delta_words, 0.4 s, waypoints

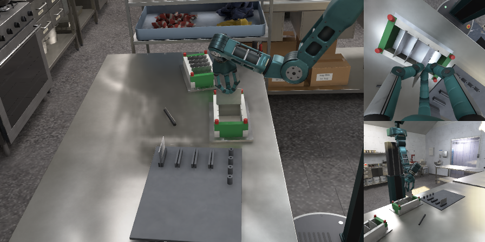R 133 782 1380, 16 99 5, -2 5 -100, 0, tips 0 -10 152, 6 4 152, -6 3 151. Base. Camera 953, -4 55 83, 100 6 0

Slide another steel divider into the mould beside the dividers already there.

R right 5 down 22 away 5 cw 2t500515492i489492493m515490489
